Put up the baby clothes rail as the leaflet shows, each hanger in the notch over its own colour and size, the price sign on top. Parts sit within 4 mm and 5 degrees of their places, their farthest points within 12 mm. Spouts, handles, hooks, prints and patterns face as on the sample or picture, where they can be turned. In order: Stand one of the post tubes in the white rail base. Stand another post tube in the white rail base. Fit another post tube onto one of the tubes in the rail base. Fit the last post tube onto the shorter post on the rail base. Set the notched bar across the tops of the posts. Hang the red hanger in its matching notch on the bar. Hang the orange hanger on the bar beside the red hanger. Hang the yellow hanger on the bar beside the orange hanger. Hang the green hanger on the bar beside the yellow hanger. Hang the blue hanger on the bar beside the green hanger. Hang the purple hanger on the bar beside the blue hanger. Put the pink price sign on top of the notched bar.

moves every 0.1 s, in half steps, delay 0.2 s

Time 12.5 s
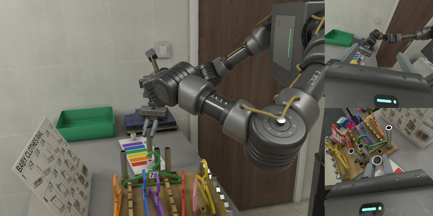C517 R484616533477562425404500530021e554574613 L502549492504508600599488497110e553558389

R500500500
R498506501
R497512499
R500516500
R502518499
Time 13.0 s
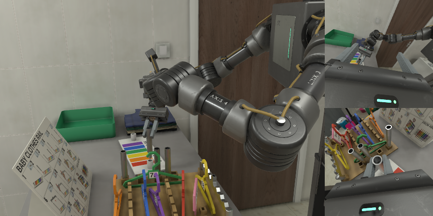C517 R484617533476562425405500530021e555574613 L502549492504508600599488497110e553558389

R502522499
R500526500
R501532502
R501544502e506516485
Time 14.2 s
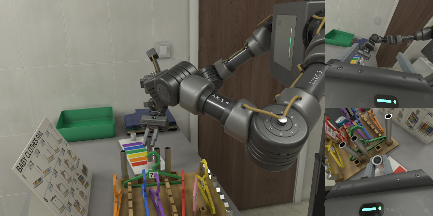C517 R484626533476561424405500530021e555577610 L503549492504508600599488497110e553558389

hold
hold
hold
R500516500
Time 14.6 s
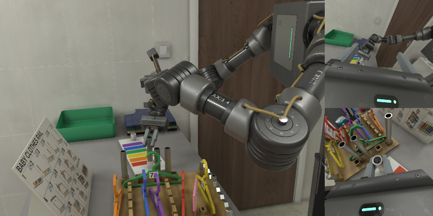C517 R484626533476561424405500530021e555577609 L503549492504508600599489497110e553558389

R500510500
R500504500
R500498500
hold
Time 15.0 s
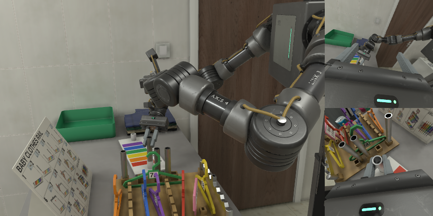C517 R484626533476561425405500530021e556577610 L502549492504508600599488497110e553558389

hold
hold
hold
R500498500500500500525
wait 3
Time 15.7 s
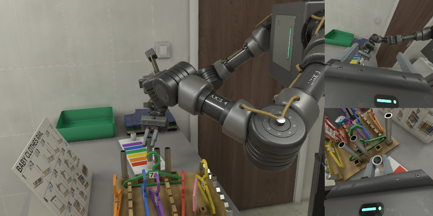C517 R484626533477561425405500530021e556577610 L502549492504508600599488497110e553558389

R501500502
hold
hold
hold
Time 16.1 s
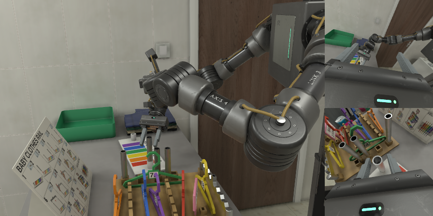C517 R484626533476561425405500530046e556577610 L502549492504508600599488497110e553558389

R503494508
R506486519
R511470532
R514456542
R513446538
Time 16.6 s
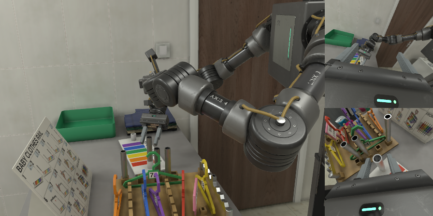C517 R484624536477562425405500530046e556576612 L502549492504508600599488497110e553558389

R509448527500502500500
R502462512502510499500
R494476500502520499500
R486486484501530497500
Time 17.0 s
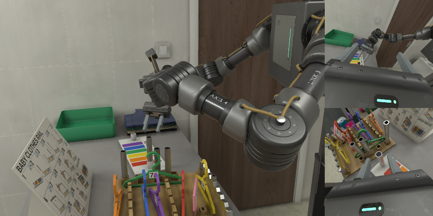C517 R487614543475562425405500531046e558574620 L502549492504508600599488497110e553558389

R480488471503536497500
R472490454504538499500e500528456
R463494440504538499500
R457504428503540497500
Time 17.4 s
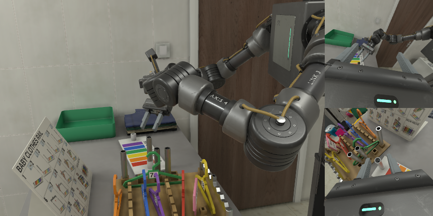C517 R482610537458564435416500554046e560578617 L502549492504508600599488497110e553558389

R454510425503540497500
R456514426504540499500
R462516428504538499500
R469516439503534497500
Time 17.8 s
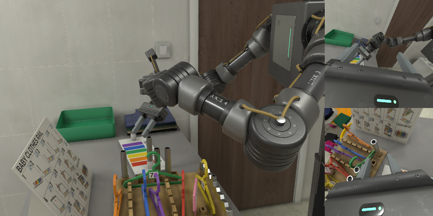C517 R473612522444566451435501576046e557582600 L502549492504508600599488497110e553558389

R477512451503528497500
R485510467502520499500
R492506482502512499500
R496502495
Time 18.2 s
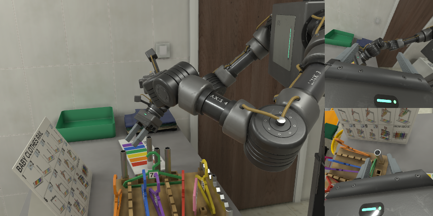C517 R468614512437568463450501587046e554582589 L502549492504508600599488497110e553558389

R499500498500502500500
R500500500
hold
R500500500
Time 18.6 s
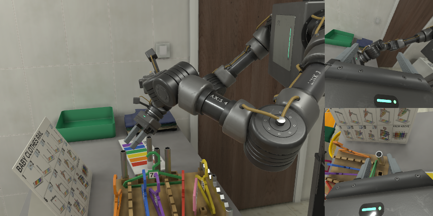C517 R468615511436569466454500589046e554582585 L502549492504508600599488497110e553558389

R497508499
R493518498
R485532492501500502500e499502485
R477542489
R472546486
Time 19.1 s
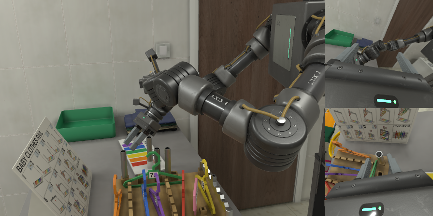C517 R467616510436569466453500588046e554582585 L502549492504508600599488497110e553558389

R470538487
R477528489
R485518492
hold
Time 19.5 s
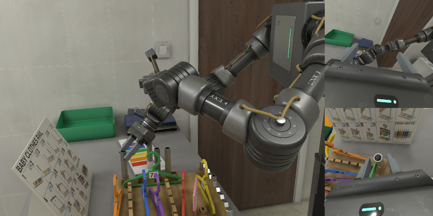C517 R461625508435568466453500589046e552580579 L502549492504508600599488497110e553558389

hold
hold
R500500500500500500460
R500500500500500500460
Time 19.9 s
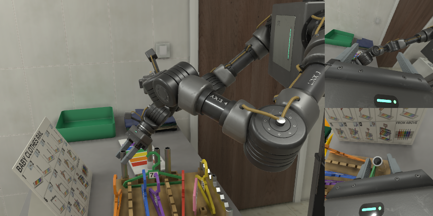C517 R459627507435568466453500588046e551579577 L502549492504508600599488497110e553558389

R500500500500500500460
R500500500500500500471
hold
hold
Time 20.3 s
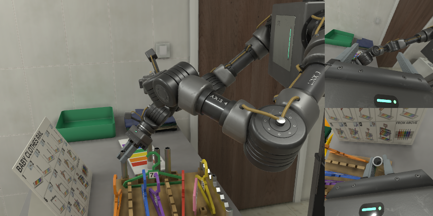C517 R459628507435568466453500588022e551579577 L502549492504508600599488497110e553558389

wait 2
R500490500
R500478500
R500462500
R501452502
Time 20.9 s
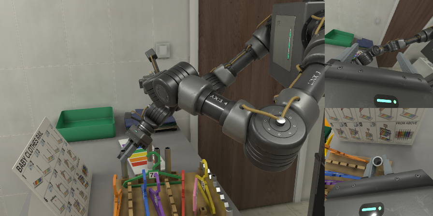C517 R459626506435568466453500588021e551579577 L502549492504508600599488497110e553558389

R500456513
R499466528
R499476553500498500500e507506540
R498480577
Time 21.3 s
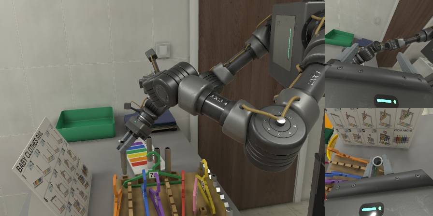C517 R459617509435568466453499589021e550577581 L502549492504508600599488497110e553558389

R498486595
R497486606498498501500
R496490609
R495492611e515496571
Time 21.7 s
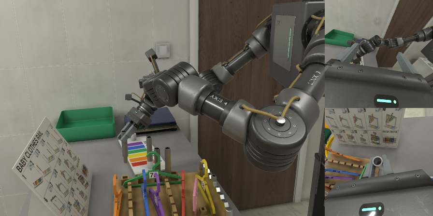C517 R459614524435568466453500588021e551578590 L502549492504508600599488497110e553558389

R494494609e515494565
R494496609e515490565
R497496611e515488565
R497496613e516486562
